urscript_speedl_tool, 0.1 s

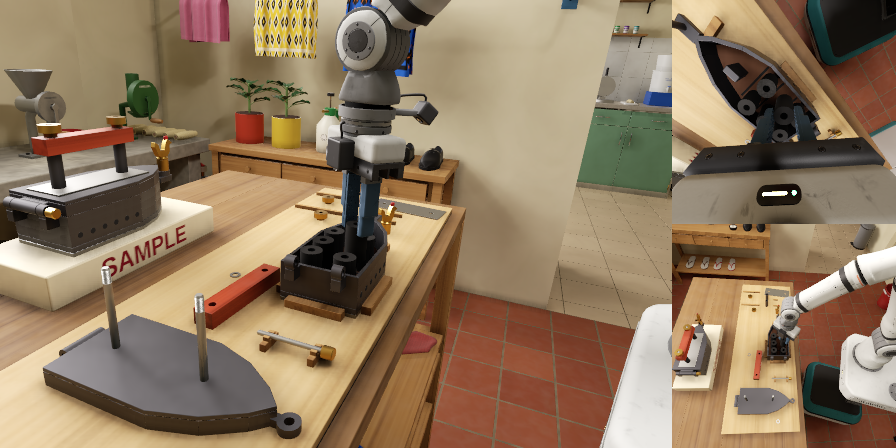R 39 203 567, -1 100 1, 50 2 -86, 28. Camera 1139, 2 34 94, 100 -5 0

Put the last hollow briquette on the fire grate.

speedl(in_tool([-0.001, 0.000, 0.033, 0.00, 0.00, 0.00]), a=5)
rq_move(200)
